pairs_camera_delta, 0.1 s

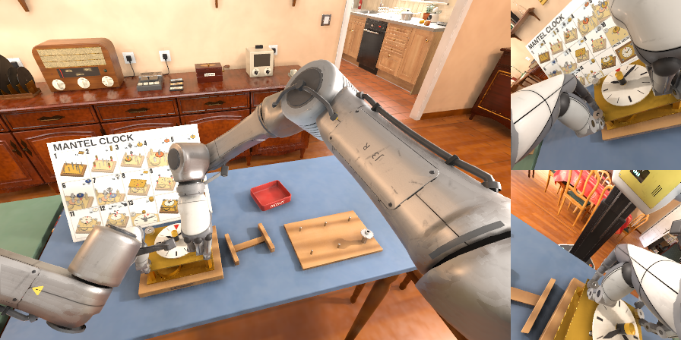R -124 199 623, -1 82 58, 21 57 -80, 8, tips 16 34 133, 17 67 136, 7 48 68, -11 46 60. L -264 221 595, 0 77 63, 47 56 -68, 8, tips 16 -34 133, 17 -68 135, 7 -49 68, -11 -47 60. Base. Camera 636, 0 -79 -61

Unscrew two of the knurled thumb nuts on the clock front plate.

R: position x=-1 y=-2 z=+0 rotation rx=+0.5 ry=-14.3 rz=-11.7 grip=-8 thumb thumb_x=+1 thumb_y=+13 thumb_z=-4 index index_x=+2 index_y=-18 index_z=-5 middle middle_x=+0 middle_y=+0 middle_z=+0 ring ring_x=+0 ring_y=-1 ring_z=+1 | L: position x=+1 y=+1 z=-2 rotation rx=+0.0 ry=-15.2 rz=-10.6 grip=-8 thumb thumb_x=+0 thumb_y=-13 thumb_z=-4 index index_x=+3 index_y=+16 index_z=-5 ring ring_x=+0 ring_y=+0 ring_z=+0 | base forward=+0 left=+0 turn_left=+0.0
